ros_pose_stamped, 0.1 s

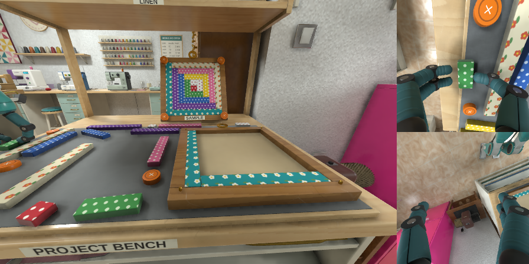R 294 -418 334, 0 0 -100, 0 100 0, 126, tips 0 -75 146, 12 74 147, -12 74 147. L 352 644 21, 0 1 -100, 37 -93 -1, 35, tips 0 27 130, 12 -25 131, -12 -25 131. Base. Head 18 22. Camera 188 28 195, 88 28 -37, 30 -95 0
right_pose: {position: {x: 0.2944, y: -0.4185, z: 0.3345}, orientation: {x: 0.001, y: -1.000, z: 0.002, w: 0.001}}
right_gripper: {position: 0.1261}
right_thumb: {thumb_x: 0.0000, thumb_y: -0.0749, thumb_z: 0.1456}
right_index: {index_x: 0.0115, index_y: 0.0737, index_z: 0.1467}
right_middle: {middle_x: -0.0115, middle_y: 0.0737, middle_z: 0.1467}
left_pose: {position: {x: 0.3520, y: 0.6442, z: 0.0214}, orientation: {x: -0.982, y: -0.190, z: -0.001, w: 0.004}}
left_gripper: {position: 0.0347}
left_thumb: {thumb_x: 0.0000, thumb_y: 0.0265, thumb_z: 0.1297}
left_index: {index_x: 0.0115, index_y: -0.0253, index_z: 0.1312}
left_middle: {middle_x: -0.0115, middle_y: -0.0253, middle_z: 0.1308}
base: {forward: 0.0000, left: 0.0000, turn_left: 0.000}
head: {pan: 0.309, tilt: 0.384}

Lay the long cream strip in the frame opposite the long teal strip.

right_pose: {position: {x: 0.2946, y: -0.4184, z: 0.3343}, orientation: {x: 0.001, y: -1.000, z: 0.002, w: 0.001}}
right_index: {index_x: 0.0115, index_y: 0.0736, index_z: 0.1468}
left_pose: {position: {x: 0.3523, y: 0.6432, z: 0.0294}, orientation: {x: -0.982, y: -0.190, z: -0.001, w: 0.004}}
left_gripper: {position: 0.0348}
left_thumb: {thumb_x: 0.0000, thumb_y: 0.0268, thumb_z: 0.1295}
left_index: {index_x: 0.0115, index_y: -0.0254, index_z: 0.1311}
left_middle: {middle_x: -0.0115, middle_y: -0.0254, middle_z: 0.1308}
base: {forward: -0.0001, left: 0.0001, turn_left: 0.000}
